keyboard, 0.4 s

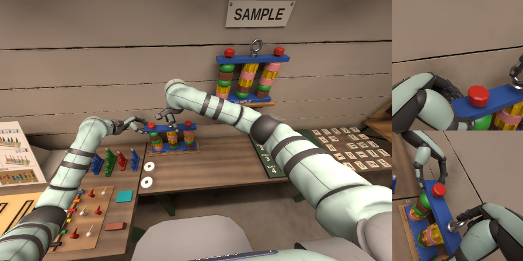R -102 409 406, 7 99 -12, -51 14 85, 59, tips 13 -10 103, 19 87 105, 5 36 62. L -234 455 425, 70 71 7, 10 0 -100, 31, tips 13 -18 104, 18 -61 105, 3 -62 105. Base. Head -6 46. Camera 634, 0 74 67, 100 -1 0

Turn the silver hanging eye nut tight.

R> d17 s13 z2 index -4 1 0 L> d1 x15
